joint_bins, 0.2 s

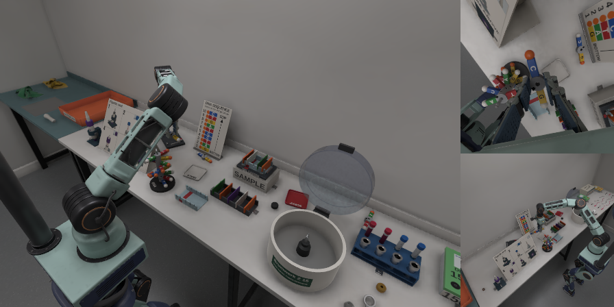R joints 10 53 69 75 -49 82 -23, 549 250 1063, 0 0 -100, 98 -20 0, 28. Torso joints 388. Base. Camera -128 -575 1687, 66 47 -58, 59 -81 2

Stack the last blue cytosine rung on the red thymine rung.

134 118 131 138 134 126 159 34 129 128 128 128
